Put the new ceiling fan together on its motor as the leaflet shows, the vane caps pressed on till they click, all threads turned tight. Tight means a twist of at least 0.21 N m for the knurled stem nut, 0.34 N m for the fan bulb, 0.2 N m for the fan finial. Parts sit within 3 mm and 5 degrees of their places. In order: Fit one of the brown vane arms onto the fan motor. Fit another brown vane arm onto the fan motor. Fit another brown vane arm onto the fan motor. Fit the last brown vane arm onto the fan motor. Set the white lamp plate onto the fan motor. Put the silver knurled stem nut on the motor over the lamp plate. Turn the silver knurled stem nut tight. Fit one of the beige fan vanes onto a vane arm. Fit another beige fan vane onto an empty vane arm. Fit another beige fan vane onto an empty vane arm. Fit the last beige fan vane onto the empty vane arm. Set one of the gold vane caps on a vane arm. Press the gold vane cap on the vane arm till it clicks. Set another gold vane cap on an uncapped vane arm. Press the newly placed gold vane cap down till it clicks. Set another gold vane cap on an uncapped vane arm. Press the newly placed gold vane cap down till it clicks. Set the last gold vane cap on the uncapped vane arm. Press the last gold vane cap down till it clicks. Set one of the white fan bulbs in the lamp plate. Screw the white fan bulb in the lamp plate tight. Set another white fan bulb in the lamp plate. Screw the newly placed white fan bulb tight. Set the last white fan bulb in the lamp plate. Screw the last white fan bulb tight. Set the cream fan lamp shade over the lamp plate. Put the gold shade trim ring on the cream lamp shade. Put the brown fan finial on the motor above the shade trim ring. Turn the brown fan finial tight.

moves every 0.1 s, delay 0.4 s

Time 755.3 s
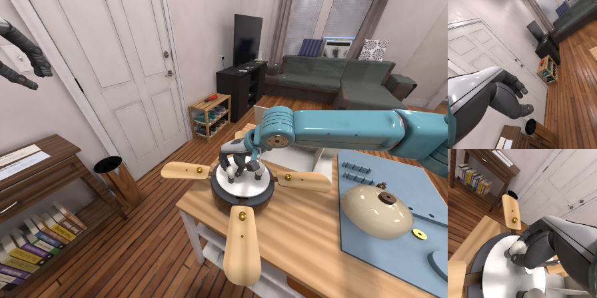C540 R506589333500600500426500567026t515525624i521567625m504564625e594534295 L403519332498594534505534406026t515474624i521432625m505432625e369524245 E500539

R500498500500516500500t510543480i498472488m500484493
R500498500500513500500t512544478i497471487m500482492
R499498500500509500500
R499498500500506500500t513543479
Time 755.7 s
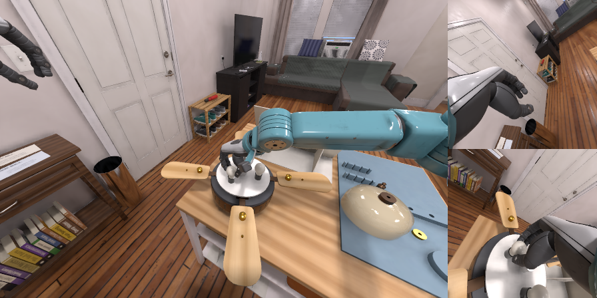C540 R506589333500600500437500578026t512525624i522566625m505565625e593533295 L403519332498594534505534406026t515474624i521432625m505432625e370524245 E500539

R500497500500504500500
R500497500501504500500e496495501
R500498500501504500500t515544478i500470486m501484492e495494501
R500498500500505500500
